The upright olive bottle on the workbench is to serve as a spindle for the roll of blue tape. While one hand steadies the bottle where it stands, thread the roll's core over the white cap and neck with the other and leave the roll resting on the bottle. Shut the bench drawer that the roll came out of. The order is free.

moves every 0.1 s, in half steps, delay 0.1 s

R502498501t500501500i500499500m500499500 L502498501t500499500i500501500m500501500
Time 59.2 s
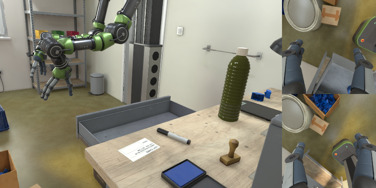C518 R338583582488599489503512599126t500425646i512574647m488574647e420522649 L404584492480598496554514583126t500575645i512426647m488426647e468510538

R508496498499496502500t500509500i500495500m500495500 L506500494500496504500t500495500i500505500m500505500
R518494494497492505500t500505500 L514502485498490511500i500505500m500505500
R533492488493482507500t500504500i500496500m500496500 L525508464499480521500t500495500i500505500m500505500
R550490479491472511500t500504500i500496500m500496500 L536512442497470531500t500495500i500504500m500504500
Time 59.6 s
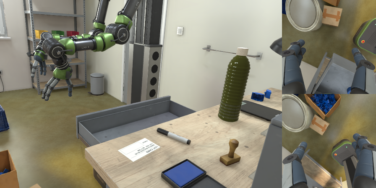C518 R340583581486598487498513599120t500431646i512568647m488568647e422523650 L405584490475597495550517585122t500570646i512431647m488431647e471511538

R563486473489464514500t500504500i500496500m500496500 L547514423495462539500t500495500i500505500m500505500
R573484470487460518500t500501500i500500499m500500499 L553512413493456542500t500496501i500503501m500503501
R574484468485458517500t500507501i500495501m500495501 L561506408490452543500t500489503i500509502m500509502
R574484468485458517500t500499500i500501500m500501500 L566500407488450542500t500497500i500502500m500502500
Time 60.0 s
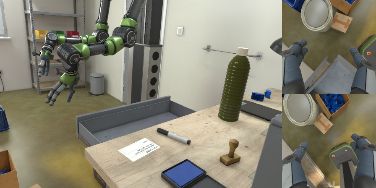C518 R350581576481595477476518595114t500435646i512566647m488566647e428524654 L412586476457589484524528593110t500564647i512437648m488437648e481515538

R574486468485458517500t500506501i500495501m500495501 L573494408487450541500t500492501i500506501m500506501
R574486468485458517500t500498499i500501499m500501499 L580490408485448540500t500505498i500496499m500496499
R573486470485458517500t500504500i500497500m500497500 L588486411484448537500
R573484470485458517500t500497499i500501499m500501499 L596482413482446536500
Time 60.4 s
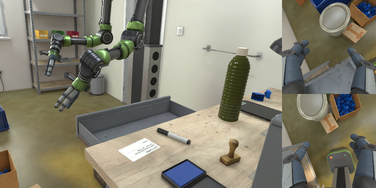C518 R364578569479591463450522583107t500438646i512563647m488563647e434524657 L426585458445574461485537592109t500563646i512437647m488437647e491518541

R573484470484458518500 L602478417482446533500i500498499m500498499
R574484468484458518500 L611476423481446531500
R573486470485458517500 L617474428481448528500
R571484468485458517500 L620470435481448528500
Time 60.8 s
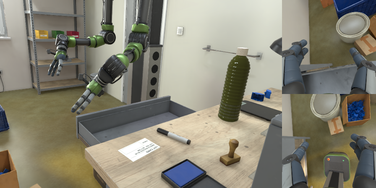C518 R374576564480586452432523569111t500435646i512564646m488564646e438524660 L442581446447561441456540580112t500565646i512436647m488436647e498521547

R571486468485458517500 L623470442480448525500
R573486470485458517500 L626470451481448523500
R573484470485458517500 L629470457483448520500
R571484468485458517500 L631470466483448520500
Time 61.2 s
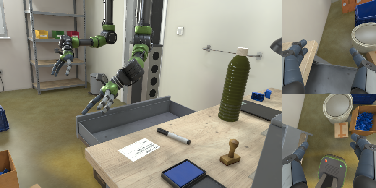C518 R386573558484580441415520549111t500435646i512564646m488564646e439524662 L462576436460547421430539559112t500565646i512436647m488436647e503522553

R571484468485458517500 L634470472482450517500
R571484468485456517500 L635470479482450517500
R571484468485456517500 L637472488483450516500
R571484468485458517500 L637472495484450514500
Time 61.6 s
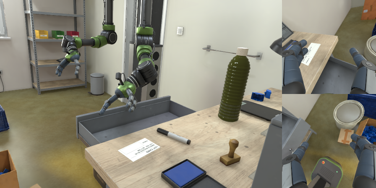C518 R398571553492573432404514526111t500435646i512564646m488564646e439524662 L485571431480536409413536534112t500565646i512436647m488436647e505523560

R569486467485458517500 L637474502484452514500
R568486469485460517500 L636474508485452512500
R562486472488464516500 L636476515485452512500
R554488477490468513500 L636476523485452512500
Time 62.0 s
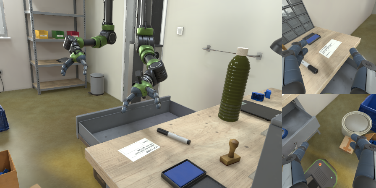C518 R409568547501567426400505503111t500435646i512564646m488564646e438524661 L508567432503528404405530506112t500565646i512436647m488436647e506524566

R542490481492474509500 L636476532487452510500
R531494488493480507500 L634478538487452510500
R520496494 L632480546488452509500
L628480551488452509500
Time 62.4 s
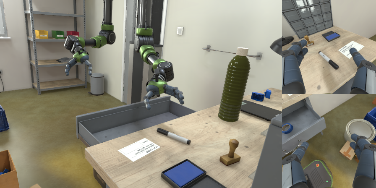C518 R415567544507564424400500491111t500435646i512564646m488564646e437524659 L530564437527522406405524479112t500565646i512436647m488436647e504524572

L626482559488452509500
L625482565488452509500
L620486572489452510500
L617486577490452508500
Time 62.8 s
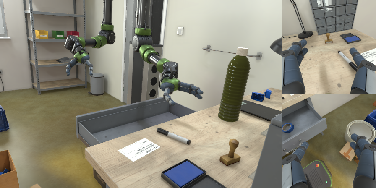C518 R416567544508564424401500490111t500435646i512564646m488564646e437524659 L551561447549519415413517453112t500565646i512436647m488436647e502524577

L613490583490452508500
L610490589490452508500
L603492596492452509500
L598492600492452509500
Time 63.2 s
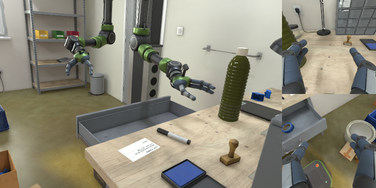C518 R415567544508564424401500490111t500435646i512564646m488564646e437524659 L570560461569518430428510431112t500565646i512436647m488436647e498524581

L592494603492452509500
L586496604493454507500
L573498599493458507500
L560498586494464506500
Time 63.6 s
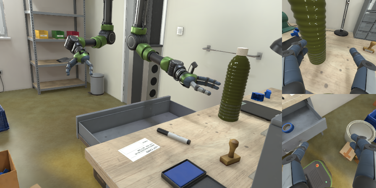C518 R415567544508564424401500490111t500435646i512564646m488564646e437524659 L585559478584519449447503415112t500565646i512436647m488436647e494523584

L546498570495472504500
L532498555498478503500
L522498537498484503500
L511500521
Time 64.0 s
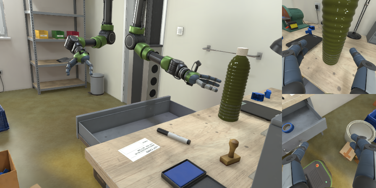C518 R415567544508564424401500490111t500435646i512564646m488564646e437524659 L591559488589521460459501409112t500565646i512436647m488436647e491522585

hold
hold
hold
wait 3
R501498503 L501498503
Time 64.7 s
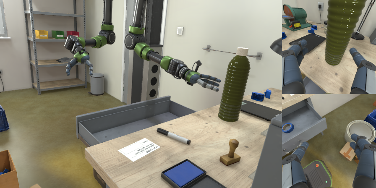C518 R415567544508564424401500490111t500435646i512564646m488564646e437524659 L592559489590521462461500408112t500565646i512436647m488436647e491522586

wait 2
R501498503
L497498498500506500500
L492500490500510500500
L493502477500518500500
L503502464500522500500
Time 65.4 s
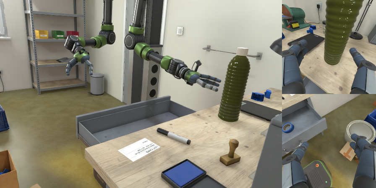C518 R415567544508564424400500490111t500435646i512564646m488564646e437524660 L590559487588521458457500410112t500565646i512436647m488436647e491522585

L530500455
L557500453500510500500
L567500456
L564500464
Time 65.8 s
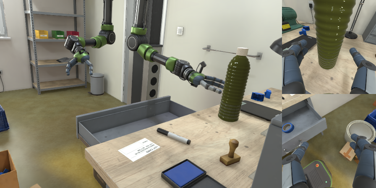C518 R415567544508564424401500490111t500435646i512564646m488564646e437524660 L597560479585521451450500413112t500565646i512436647m488436647e498524578

L550498472
L538498481t500496500i500504500m500504500
L525498490t500488500i500512500m500512500
hold
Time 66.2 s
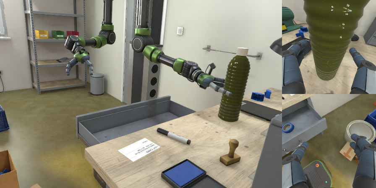C518 R416567544508564424401500490111t500435646i512564646m488564646e437524660 L604560475585521451450500413104t500561646i512440647m488440647e503524573

Lt500489500i500512500m500512500
Lt500489500i500512500m500512500
Lt500494500i500512500m500512500
Lt500499500i500501500m500501500
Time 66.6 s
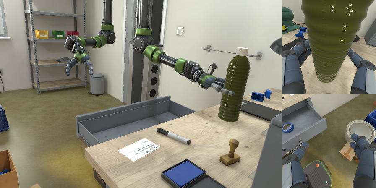C518 R416567544508564424401500490111t500435646i512564646m488564646e437524660 L605560475585521451450500413084t500551646i512451647m488451647e504524572

Lt500496500i500502500m500502500
Lt500491500i500504500m500503500
Lt500490500i500506500m500505500
Lm500506500
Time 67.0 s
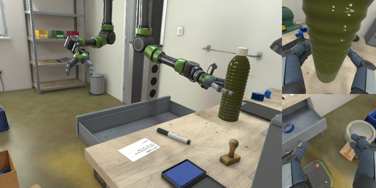C518 R415567544508564424400500490111t500435646i512564646m488564646e437524660 L605560475585521451450500413082t500550645i512451647m488451647e504524572

L499498506t500490500i500509500m500508500
L494498510t500490500m500509500
L488496516
L482496522
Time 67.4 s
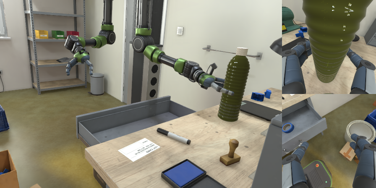C518 R416567544508564424401500490111t500435646i512564646m488564646e437524660 L604560476585521451450500413080t500549645i512452647m488453647e503524573

L481498523
L482498522
L487498518
hold
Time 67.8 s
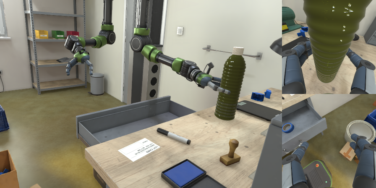C518 R415567544508564424401500490111t500435646i512564646m488564646e437524660 L601560479585521451450500413078t500548645i512453647m488453647e500524575

hold
hold
hold
hold
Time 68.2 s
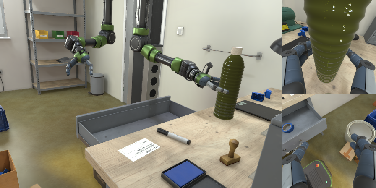C518 R416567544508564424400500490111t500435646i512564646m488564646e437524660 L601560479585521451450500413077t500548645i512453647m488454647e500524576

hold
hold
L500496504
hold
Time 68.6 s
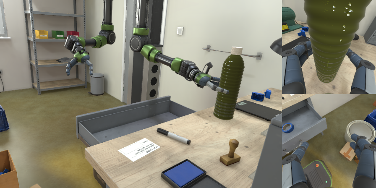C518 R415567544508564424400500490111t500435646i512564646m488564646e437524660 L601560479585521451450500413077t500548645i512453647m488454647e500524576

hold
hold
Lt500494500i500505500m500504500
Lt500498500i500502500m500501500
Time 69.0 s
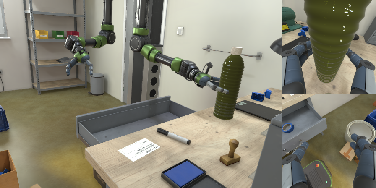C518 R416567544508564424401500490111t500435646i512564646m488564646e437524660 L601560479585521451450500413077t500548645i512453647m488454647e499524576

Lt500501500i500499500m500499500
Lt500502500i500498500m500498500
Lt500503500i500496500m500497500
Lt500504500i500495500m500496500
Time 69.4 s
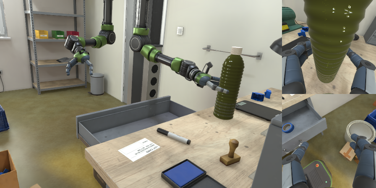C518 R415567544508564424401500490111t500435646i512564646m488564646e437524660 L601559479585521451450500413083t500551645i512451647m488451647e499524576

Lt500512500i500489500m500488500
hold
Lt500507500
hold
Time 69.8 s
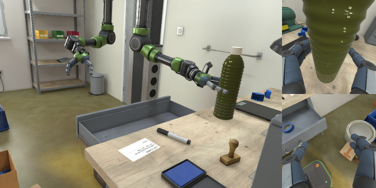C518 R416567544508564424401500490111t500435646i512564646m488564646e437524660 L601559479585521451450500413104t500561645i512441647m488440647e499524576

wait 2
L498500503t500504500i500495500m500496500
L490500508t500513500i500487500m500487500
L479498515t500510501i500491501m500491501
L458498526t500508501i500491500m500491500
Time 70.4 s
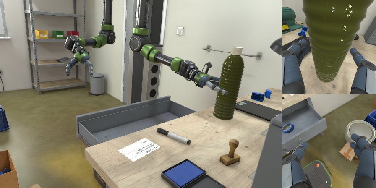C518 R416567544508564424401500490111t500435646i512564646m488564646e437524660 L600559480585521451450500413124t500571646i512430647m488430647e498524577

L438498537t500504500
L416500549500502500500
L398500555502506501500
L387504555505512503500
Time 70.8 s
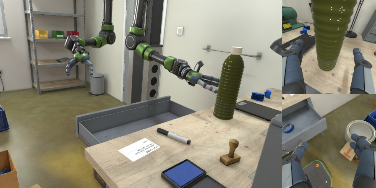C518 R415567544508564424400500490111t500435646i512564646m488564646e437524660 L587560487584522450449500414126t500575646i512426647m488426647e489522586

L379508548507518507500
L383512538511526509500
L387516527514534511500
L392518518516538512500
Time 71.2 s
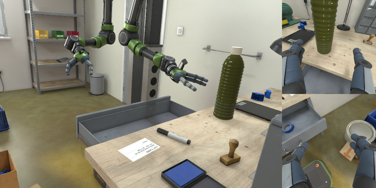C518 R415567544508564424400500490111t500435646i512564646m488564646e437524660 L568562493576528441438503421126t500575646i512426647m488426647e479517597

L396520513517538515500
L399520511518538516500
L399520511518540516500
L399520511518540516500
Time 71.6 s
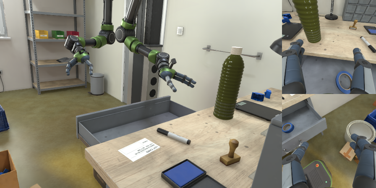C518 R415567544508564424400500490111t500435646i512564646m488564646e437524660 L550565495559540430423504437126t500575646i512426647m488426647e474514603

L399520511517540515500
L402520510517538515500
L408518509517536515500
L420516507516532512500
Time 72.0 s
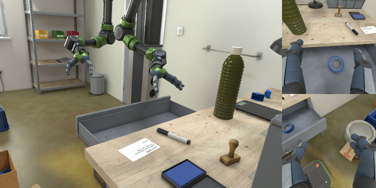C518 R415567544508564424400500490111t500435646i512564646m488564646e437524660 L533569496540551424411502455126t500575646i512426647m488426647e473511607

L435514507513528510500
L452508506509520508500
L466506502506514506500
L480502502
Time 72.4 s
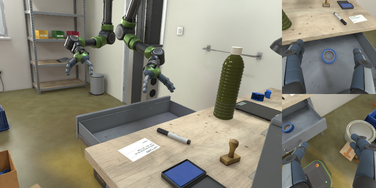C518 R415567544508564424401500490111t500435646i512564646m488564646e437524660 L524571497527558423406500467126t500575646i512426647m488426647e474511609

hold
hold
L502500501500502500500
L502500501
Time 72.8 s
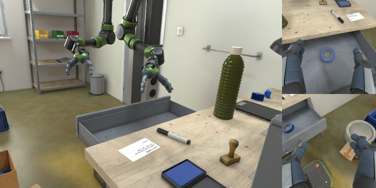C518 R415567544508564424401500490111t500435646i512564646m488564646e437524660 L522571497525558423405500469126t500575646i512426647m488426647e475511610

hold
hold
R501502503 L502502501
R501510503e498512499 L502512501e500512500
R501524503e498526499 L502526501e500526500
